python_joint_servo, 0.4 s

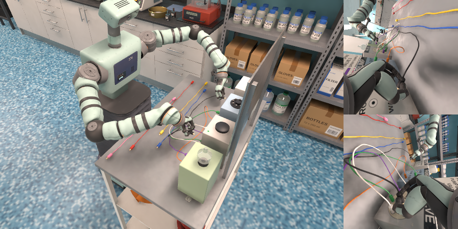R joints 68 52 -44 92 105 -70 -33, 596 -126 104, 46 0 -89, 1 100 0, 2, tips 15 28 90, 15 49 91, 5 38 52. L joints 83 74 -84 89 139 -41 -75, 594 258 53, 46 2 -89, -4 100 0, 2, tips 15 -28 90, 15 -49 91, 6 -38 53. Torso joints 227. Base. Camera 886 -756 864, -39 62 -68, 84 55 1
right.servo_j([1.184, 0.916, -0.767, 1.606, 1.831, -1.221, -0.580])
right.gripper.move(0.002)
right.move_thumb(0.015, 0.028, 0.090)
right.move_index(0.015, 0.049, 0.091)
right.move_middle(0.005, 0.038, 0.052)
left.servo_j([1.441, 1.299, -1.474, 1.550, 2.419, -0.713, -1.314])
left.gripper.move(0.002)
left.move_thumb(0.015, -0.028, 0.090)
left.move_index(0.015, -0.049, 0.091)
left.move_middle(0.006, -0.038, 0.053)
torso.move(0.227)
base.move(0.000, 0.000, 0.000)

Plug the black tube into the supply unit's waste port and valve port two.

right.servo_j([1.213, 0.837, -0.765, 1.442, 1.855, -1.232, -0.707])
right.gripper.move(0.000)
right.move_thumb(0.016, 0.038, 0.085)
right.move_index(0.017, 0.039, 0.086)
left.servo_j([1.439, 1.198, -1.461, 1.374, 2.517, -0.797, -1.411])
left.gripper.move(0.000)
left.move_thumb(0.017, -0.039, 0.085)
left.move_index(0.017, -0.039, 0.085)
